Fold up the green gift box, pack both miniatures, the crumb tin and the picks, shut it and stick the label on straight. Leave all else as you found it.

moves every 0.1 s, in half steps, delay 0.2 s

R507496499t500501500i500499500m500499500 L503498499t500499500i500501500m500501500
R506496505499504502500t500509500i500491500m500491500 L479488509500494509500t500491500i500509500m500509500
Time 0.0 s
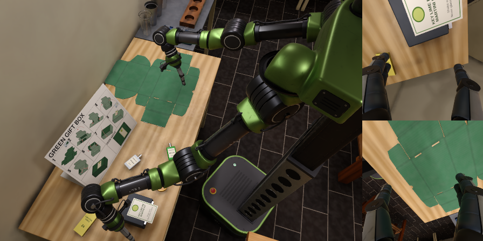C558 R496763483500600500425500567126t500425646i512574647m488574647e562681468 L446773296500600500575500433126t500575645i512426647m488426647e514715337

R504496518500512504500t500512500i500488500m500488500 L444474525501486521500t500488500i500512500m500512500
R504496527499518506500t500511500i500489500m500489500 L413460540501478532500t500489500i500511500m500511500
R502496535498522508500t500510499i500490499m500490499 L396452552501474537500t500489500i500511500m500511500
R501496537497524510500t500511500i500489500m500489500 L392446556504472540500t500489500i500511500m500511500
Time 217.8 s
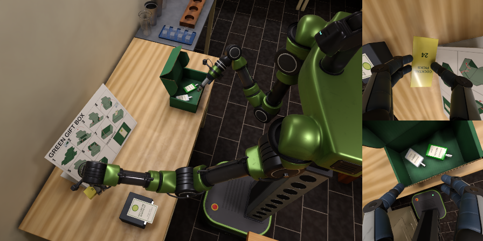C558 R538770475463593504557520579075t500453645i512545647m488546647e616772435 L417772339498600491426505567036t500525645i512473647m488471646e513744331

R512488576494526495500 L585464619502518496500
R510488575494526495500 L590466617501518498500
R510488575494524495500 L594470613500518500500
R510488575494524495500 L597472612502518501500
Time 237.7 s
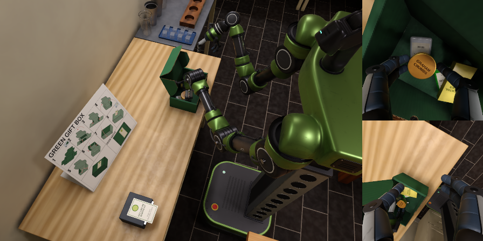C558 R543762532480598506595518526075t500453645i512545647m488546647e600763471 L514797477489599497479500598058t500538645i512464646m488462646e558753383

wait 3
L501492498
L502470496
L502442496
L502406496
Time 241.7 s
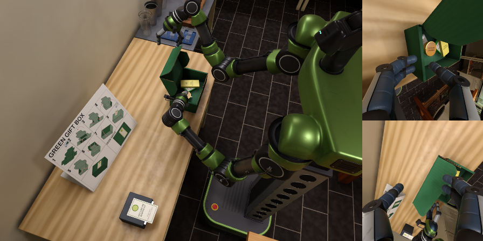C558 R488729505482598504596517523079t500451646i512548647m488547647e561742476 L509778451511577563542439567025t500521645i512481646m488478646e559767350

Lt500496500i500505500m500504500
Lt500496500i500505500m500504500
Lt500496500i500505500m500504500
Lt500496500i500505500m500504500
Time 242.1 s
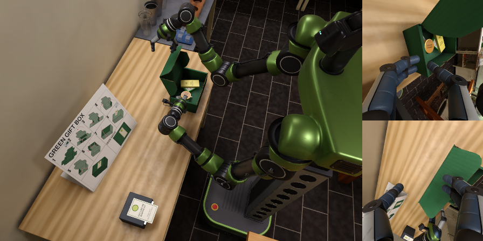C558 R483732500481598506595517524079t500451646i512548647m488547647e560744470 L508777447515571569548434558015t500516645i512486647m488482646e559768347

Lt500496500i500505500m500504500
Lt500496500i500505500m500504500
L501498498t500496500i500505500m500504500
Lt500496500m500504500
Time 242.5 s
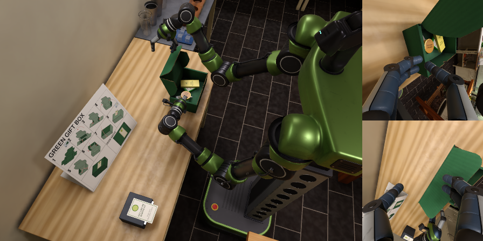C558 R483732500480598506595518525079t500451646i512548647m488547647e560745470 L508777447515571569548434558005t500512645i512492647m488487646e559768347

R505502496 L509506509t500496500m500504500
R509506496501500498500 L518516525500498500500t500496500m500504500
R514510494 L526526536m500504500
R517512493499500497500 L527530539t500499500m500502500
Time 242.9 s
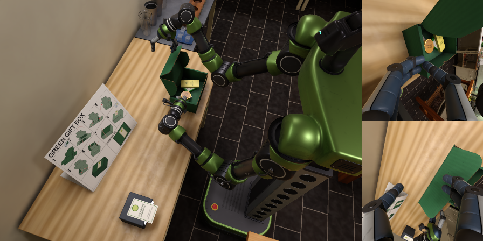C558 R483733499480598506595518525079t500451646i512548647m488547647e560745470 L508778448515571569548434558000t500507645i512496647m488491646e559768347

R519514494499500497500 L522530532t500493497i500506497m500504498
R519516494 L515526524t500485492i500512494m500510495
R517514493499498497500 L509524514t500480488i500517491m500515492
R517514493499498497500 L504522505t500488493i500511495m500509496
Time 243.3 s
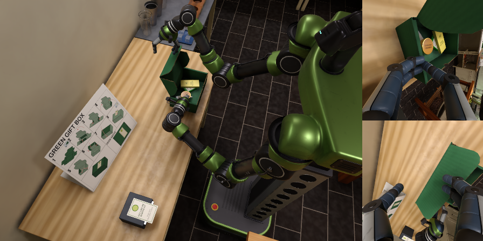C558 R485735499482598506596516525079t500451646i512548647m488547647e562746469 L512783454514571569547434558000t500504645i512496646m488494646e560768348

R514510494 L502518501t500495498i500507498m500504499
L503518499t500498500i500503499m500501500
hold
Rm500501500 Lt500497499
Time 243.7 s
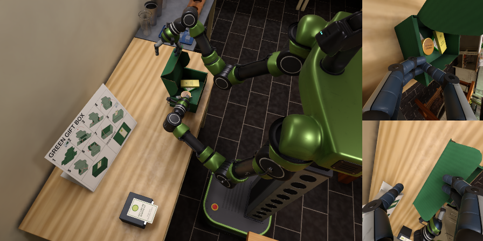C558 R488737498483598505596515525079t500451646i512548647m488547647e563748469 L512784455514570570547433557000t500503644i512498646m488496645e560768349

Lm500501500
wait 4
R503500504
hold
hold
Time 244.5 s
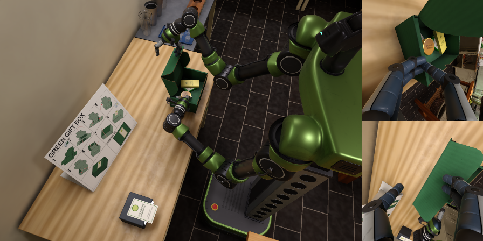C558 R488737498483598505596515525079t500451646i512548647m488548647e564748469 L512784454514570570547433557000t500505644i512498646m488496646e560768349

R502500501
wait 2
R522510493497500492500
R542522488495500484500
R559532481493500478500
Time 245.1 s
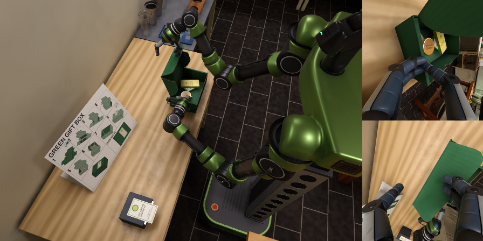C558 R488737498483598505596515525079t500451646i512548647m488548647e564748469 L512784454514570570547433557000t500505644i512498646m488496646e560768349

R567534481493500478500
R569532480493500487500
R572528479493500496500
R575526478493500505500
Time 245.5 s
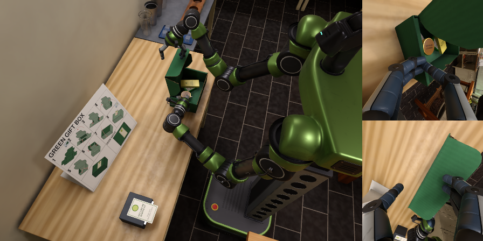C558 R496741495493600502597507525079t500451646i512548647m488548646e566751467 L512784454514570570547433557000t500505644i512498646m488496646e560768349

R577526477494500508500m500501500
R575528478496500507500
R572532479500500504500
R567538479504500500500
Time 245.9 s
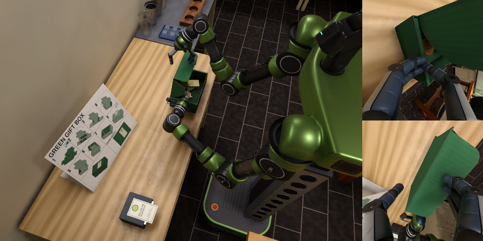C558 R507746492492600499597508525080t500451646i512548647m488548647e575757465 L512784454514570570547433557000t500505644i512498646m488496646e560768349

R563544479509500496500
R560548480512502495500
R558550481514502498500
R557546482511500513500
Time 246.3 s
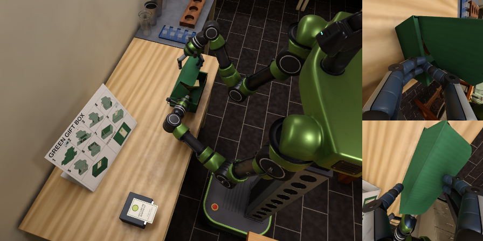C558 R518751488491600501596508525080t500451646i512548647m488548646e585763459 L512784454514570570547433557000t500505644i512498646m488496646e560768349

R554542483509498530500
R545542487506498539500
R536544492505500541500
R521546495506500535500t500502500
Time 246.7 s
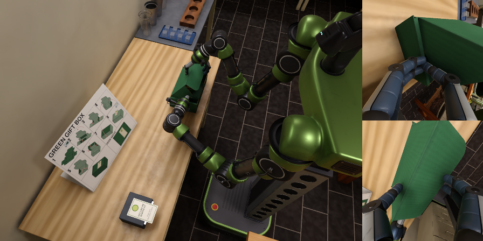C558 R527759485486599508596512525081t500450645i512549647m488548646e598769450 L512784454514570570547433557000t500505644i512498646m488496646e560768349

R507550499507500526500
R492552503502500513500i500499500
R483552507498500499500
R483552507496500491500
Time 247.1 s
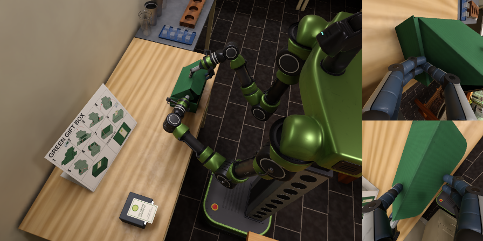C558 R531766484467594511592529526081t500450645i512549646m488548646e615772436 L512784454514570570547433557000t500505644i512498646m488496646e560768349

R488550505495500488500i500497500
R495538504
Rt500502501i500496501
Rt500503501
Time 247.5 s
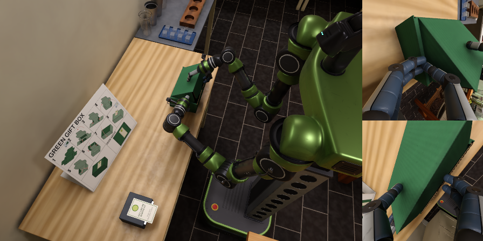C558 R529774485469594510592528526082t500450645i512550646m488548646e617772435 L512784454514570570547433557000t500505644i512498646m488496646e560768349

Ri500495501
Ri500497500m500499500
Rt500506500i500495500m500496500
R502506501m500495500
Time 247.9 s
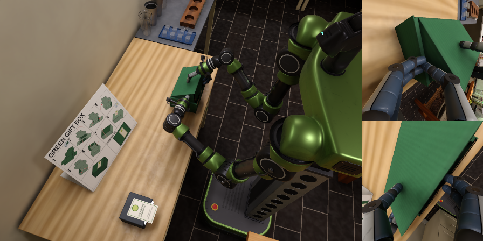C558 R529776485470595509593527525083t500450646i512551647m488548646e617772435 L512784454514570570547433557000t500505644i512498646m488496646e560768349

R510514498
R521516495502500501500
R533516493503500504500
R540514489502500501500
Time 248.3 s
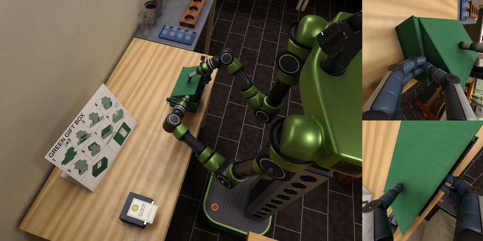C558 R529777485470595509593527525079t500451645i512550647m488544646e617772434 L512784454514570570547433557000t500505644i512498646m488496646e560768349

R542514488499498493500t500503500i500498500m500501500
R540518489497498485500t500499500i500501500m500504500
R534522491496498482500
R523518494496500487500
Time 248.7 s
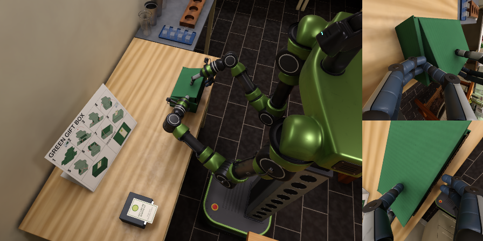C558 R534779483469595510593527526076t500452645i512546647m488544647e622771430 L512784454514570570547433557000t500505644i512498646m488496646e560768349

hold
hold
hold
R502500501500500500500t500502500 L502500501500500500500
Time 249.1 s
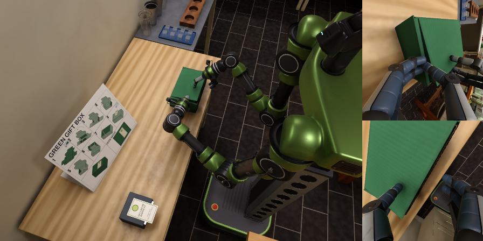C558 R538782482477597507594521525081t500449645i512547647m488547647e623771429 L512784454514570570547433557000t500505644i512498646m488496646e560768349

hold
Rt500503501
hold
hold
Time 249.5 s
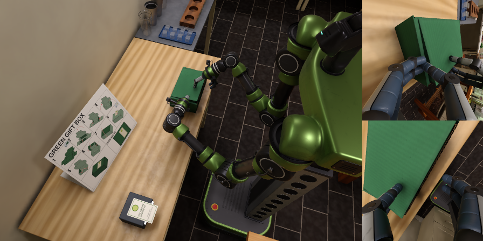C558 R539782482477597507595521525081t500449645i512547647m488547647e623771429 L512784455514570570547433557000t500504644i512498646m488496646e560768349

R503504499501500498500t500503500 L504508502497500501500
R504508497500500496500 L507516504
R506516497498498495500
R508520497498498495500 L507516504497500501500
R507522499498500495500t500502500
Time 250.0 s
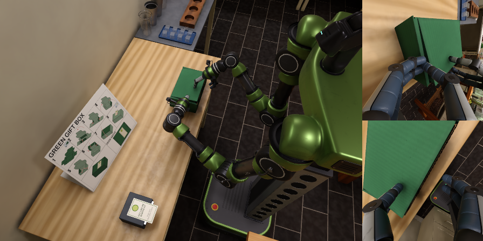C558 R539782482477597507595520525080t500451646i512547647m488547647e623771429 L512784455514570570547433557000t500504644i512498646m488496646e560768349

R504518500 L507516504
hold
R502508501
hold
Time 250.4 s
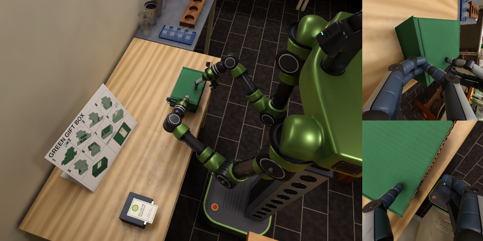C558 R540785481480598506595518525079t500451646i512547647m488547647e623771428 L512784455513570570547433557000t500505644i512498646m488496646e560768349

hold
R504498502t500505500i500496500m500496500 L503494495m500501499
R504492505i500495500m500495500 L500470487500500500500t500502500i500497500m500496500
R504486505m500495500 L502448479t500512501i500487501m500488501
R505482503t500505500i500495500m500495500 L494432472501500503500t500517501i500485500m500485501
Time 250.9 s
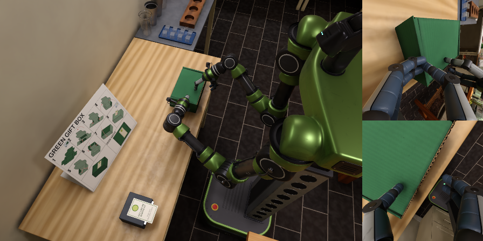C558 R540786481480598506595518525078t500451646i512547647m488547647e624771428 L512784455513570570547433558000t500505644i512498646m488496646e560768349

R504480500t500505500i500495500m500495500 L462448464502496514500t500517501i500482501m500485501
R504482502t500505500i500495500m500495500 L421470456501490528500
R503482504t500505500i500495500m500495500 L390490451502486539500
R503484504t500505500i500495500m500495500 L375496446502486544500i500497500
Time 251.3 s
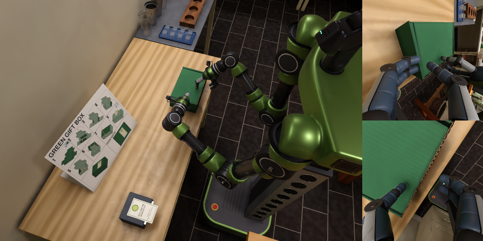C558 R540784482480598506595518525066t500458646i512541647m488541646e623771429 L510776451512570570548434558019t500519645i512484646m488483646e560768348

R505484503t500505500i500495500m500495500 L373498440499486545500
R507484504t500505500i500495500m500495500 L373496436499486545500
R507482504t500505500i500495500m500495500 L379494430496486546500
R505482503t500505500i500495500m500495500 L382494424495488545500
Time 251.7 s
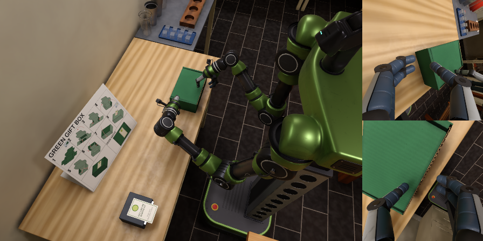C558 R540781483480598506595517525055t500463646i512536647m488535647e621771430 L491775443491570571557445561030t500524645i512477647m488477647e556767347

R505482503t500505500i500495500m500495500 L383492421493488544500
R505484503t500505500i500494500m500495500 L385490417492488545500
R505484503t500505500i500494500m500495500 L389488410490490545500
R505484503t500505500i500494500m500495500 L394488406488490544500
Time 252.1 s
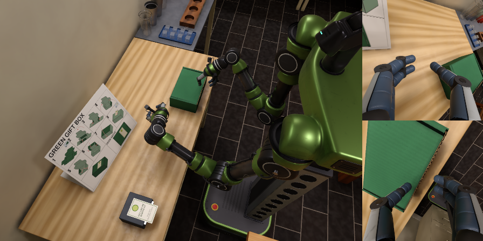C558 R541778484480598506595517525044t500469646i512530647m488530647e620771431 L471774432469566568565462566030t500524645i512477647m488477647e552766345

R496486498t500505500i500494500m500495500 L398486401487490543500
R486488493t500505500i500494500m500495500 L402484399487492543500
R477490488t500505500i500494500m500495500 L406484394485492542500
R475492487501500498500t500505500i500494500m500495500 L411484390483492541500
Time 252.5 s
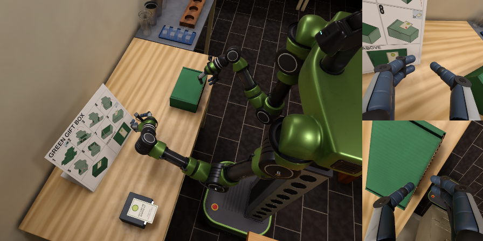C558 R542776484480598506595517525032t500475646i512523647m488524647e619772432 L453772417450560563568482571030t500524645i512477647m488477647e547765342

R473492486t500505500i500494500m500495500 L415482386481494540500
R474492484t500505500i500494500m500495500 L422482382480494539500
R473492486t500505500i500494500m500495500 L425480380480494539500
R473492486t500505500i500494500m500495500 L432480376478494538500
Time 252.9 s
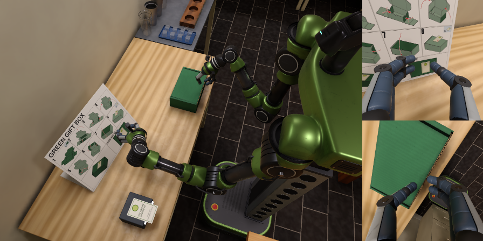C558 R538775482481598507595517525020t500481646i512517647m488519647e617772435 L437769400435552556567504574030t500524645i512477647m488477647e543764339

R475492487501498498500t500505500i500494500m500495500 L435480374477496535500
R476492485t500505500i500494500m500495500 L442480370475498534500
R474492484t500505500i500494500m500495500 L448480367473498533500
R474494484500500500500t500505500m500495500 L453480365472498533500
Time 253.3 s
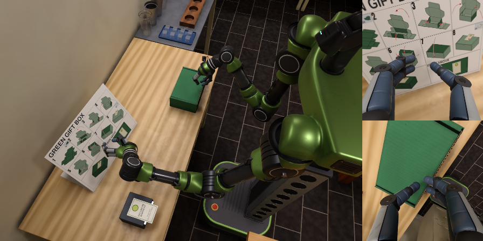C558 R533774480482598507595516525008t500487646i512510647m488513647e615772437 L425766380424543548562526574030t500524645i512477647m488477647e540762334

R474494484t500505500m500495500 L461480364471498530500
R476494485t500501500i500498499m500499500 L466482362469498529500
R476492485t500507497i500494497m500495498 L472482359469500529500
R474494484t500514493i500489494m500489495 L478482357468502526500
